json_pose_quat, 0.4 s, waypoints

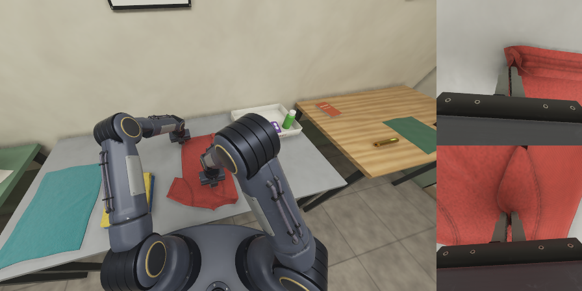R 366 29 21, 0 0 -100, 27 -96 0, 7. L 649 225 16, 26 7 -96, 27 -96 0, 2. Base. Head 0 50. Camera 50 1 708, 64 0 -77, 0 -100 0
{"right": {"position": [0.366, 0.029, 0.021], "rotation": [0.000, -0.991, -0.137, 0.001], "gripper": 0.007}, "left": {"position": [0.649, 0.225, 0.016], "rotation": [0.018, -0.981, -0.136, -0.137], "gripper": 0.002}, "base": [0.000, 0.000, 0.000], "head": [0.001, 0.872]}

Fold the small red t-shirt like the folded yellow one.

{"right": {"position": [0.371, 0.019, 0.036], "rotation": [-0.002, -0.991, -0.137, 0.000], "gripper": 0.008}, "left": {"position": [0.650, 0.225, 0.016], "rotation": [0.018, -0.982, -0.132, -0.137], "gripper": 0.000}, "base": [0.000, 0.000, -0.001], "head": [0.002, 0.870]}
